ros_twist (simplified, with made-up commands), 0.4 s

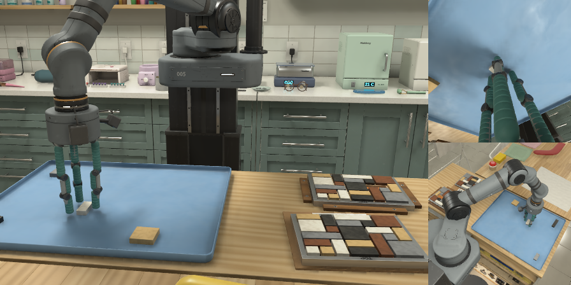R 559 -162 26, 0 -1 -100, 5 -100 1, 45. Base. Camera 1324 215 406, -95 -12 -30, -12 99 0

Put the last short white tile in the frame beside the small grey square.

twist: {linear: {x: 0.000, y: 0.000, z: 0.000}, angular: {x: 0.00, y: 0.00, z: 0.00}}
gripper: {position: 0.001}
cmd_vel: {linear: {x: 0.000, y: 0.000}, angular: {z: 0.000}}
